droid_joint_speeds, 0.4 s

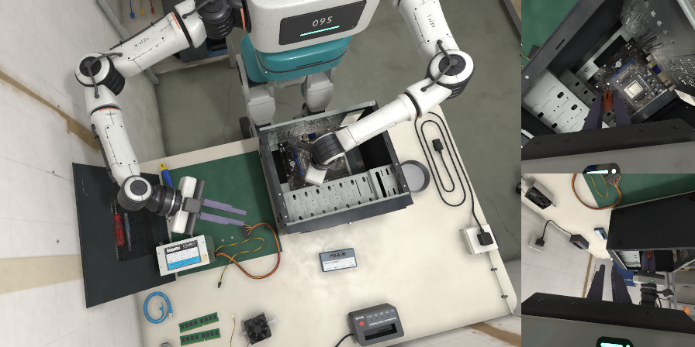R joints 80 77 -80 87 141 -60 -70, 531 -305 1019, 36 77 -53, -91 42 0, 16. L joints 96 0 -108 81 -81 73 -45, 435 -57 853, 0 0 -100, -83 56 0, 20. Torso joints 346. Base. Camera 609 -260 1802, -22 5 -97, 25 97 -1

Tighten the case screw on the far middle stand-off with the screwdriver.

[0.00, 0.00, 0.00, 0.00, 0.00, 0.00, 0.00, 0.88, 0.10, -0.04, -0.12, -0.01, 0.13, -0.09, 2.17, 1.00, 0.000, 0.000, 0.000, 0.000]
